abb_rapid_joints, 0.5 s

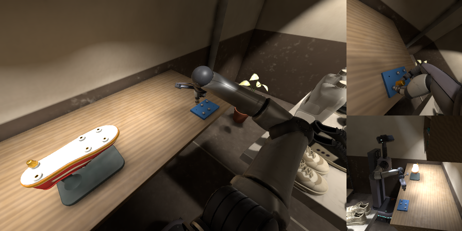R joints 152 86 44 108 62 94 -108, 445 -436 126, 1 0 -100, 55 -83 0, 5, tips 13 28 104, 13 52 106, 5 38 53, -9 36 47. Torso joints 653. Base. Head -36 44. Camera 116 -51 510, 58 -42 -70, -59 -81 0
MoveAbsJ [152.0,86.3,43.5,108.4,61.7,93.5,-107.6], vmax, fine, tool0;
g_MoveTo 4.9;
Set_thumb [13.0,27.7,104.3];
Set_index [12.8,52.1,105.6];
Set_middle [5.1,38.3,52.7];
Set_ring [-9.1,35.8,47.2];
Set_torso [653.4];
Set_base [0.0,0.0,0.0];
Set_head [-36.1,44.4];

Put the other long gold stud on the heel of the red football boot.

MoveAbsJ [153.3,74.1,48.4,121.8,76.6,91.4,-103.9], vmax, fine, tool0;
g_MoveTo 0.0;
Set_thumb [13.4,40.0,100.5];
Set_index [14.7,40.4,102.1];
Set_middle [5.0,38.3,52.6];
Set_ring [-9.1,35.9,47.1];
Set_base [-0.1,0.1,0.0];
Set_head [-36.0,44.4];
